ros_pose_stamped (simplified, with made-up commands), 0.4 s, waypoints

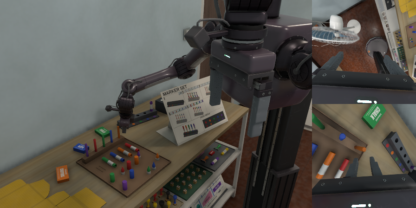R 415 -517 897, -1 -42 -91, -36 -84 40, 31. L 397 344 1416, 0 0 -100, 0 -100 0, 110. Base. Camera 670 701 1647, -30 -84 -44, -94 34 -1
right_pose: {position: {x: 0.4145, y: -0.5174, z: 0.8967}, orientation: {x: 0.960, y: -0.178, z: 0.036, w: 0.214}}
right_gripper: {position: 0.0306}
left_pose: {position: {x: 0.3968, y: 0.3442, z: 1.4162}, orientation: {x: 1.000, y: 0.000, z: -0.001, w: 0.000}}
left_gripper: {position: 0.1100}
base: {forward: 0.0000, left: 0.0000, turn_left: 0.000}

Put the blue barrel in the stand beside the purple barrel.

right_pose: {position: {x: 0.4611, y: -0.4048, z: 0.8818}, orientation: {x: 0.870, y: -0.406, z: 0.217, w: 0.177}}
left_pose: {position: {x: 0.3967, y: 0.3446, z: 1.4160}, orientation: {x: 1.000, y: 0.000, z: 0.000, w: 0.000}}
base: {forward: 0.0000, left: 0.0001, turn_left: 0.000}
